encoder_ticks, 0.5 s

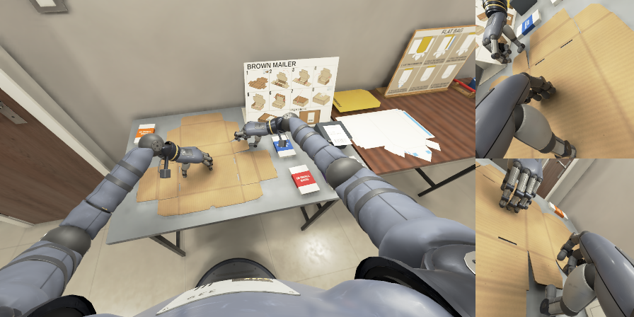R joints 50 17 -44 39 108 -63 -90, 643 -91 20, 10 41 -91, 20 88 42, 26, tips 16 18 106, 16 75 108, 6 43 74, -10 40 66, -21 39 59. L joints 32 29 -39 88 67 -69 -46, 519 112 17, 2 0 -100, -26 97 -1, 88, tips 15 6 124, 21 -99 125, 4 -96 125, -12 -100 122, -27 -98 106. Torso joints 726. Base. Head -6 54. Camera 117 -9 628, 59 -6 -81, -11 -99 0
2619,2244,1542,2489,3277,1331,1023,26,16,18,106,16,75,108,6,43,74,-10,40,66,-21,39,59,2411,2381,1600,3052,2808,1262,1528,88,15,6,124,21,-99,125,4,-96,125,-12,-100,122,-27,-98,106,726,0,0,2048,1979,2662

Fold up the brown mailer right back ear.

2619,2258,1534,2584,3290,1358,1096,24,17,20,105,16,76,108,6,44,75,-10,40,66,-21,39,59,2422,2366,1581,3018,2787,1252,1533,95,15,6,125,21,-99,125,0,-111,126,-13,-100,122,-28,-100,105,725,0,0,2048,1981,2661
